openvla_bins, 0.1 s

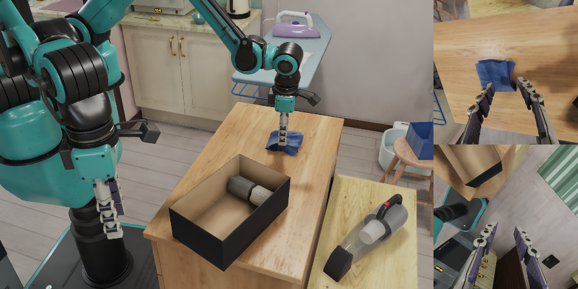R -168 118 642, 4 81 58, 13 57 -81, 40. L 198 -36 1163, 7 70 71, -19 71 -68, 52. Camera 715, -4 -82 -57

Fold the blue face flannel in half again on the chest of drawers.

128 128 128 128 128 128 88 127 127 127 128 128 128 118
